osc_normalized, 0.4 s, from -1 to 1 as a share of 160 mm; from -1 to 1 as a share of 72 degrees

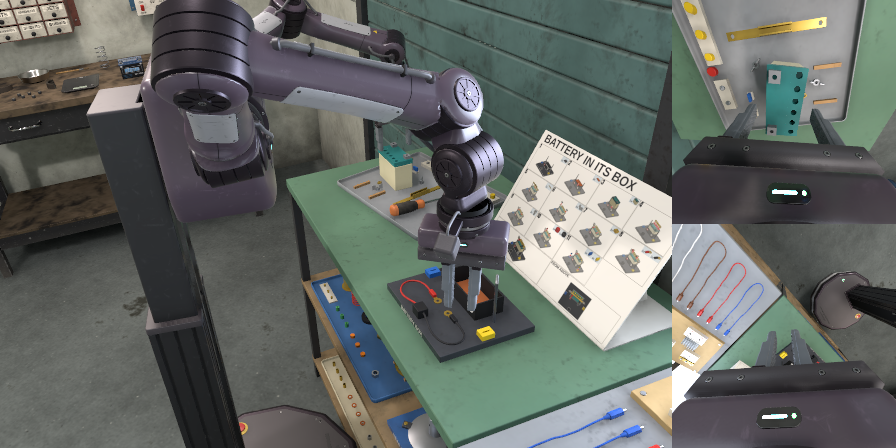R 355 -429 294, 0 0 -100, -87 50 1, 21. L 509 468 127, 0 1 -100, -99 -15 0, 78. Base. Camera 109 -1017 814, 12 84 -52, 98 -19 -8

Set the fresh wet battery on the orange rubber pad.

[0.000, 0.000, 0.000, 0.000, 0.000, 0.000, 0.62, 0.001, 0.001, -0.215, -0.005, -0.003, -0.006, -0.41, 0.000, 0.000, 0.000]
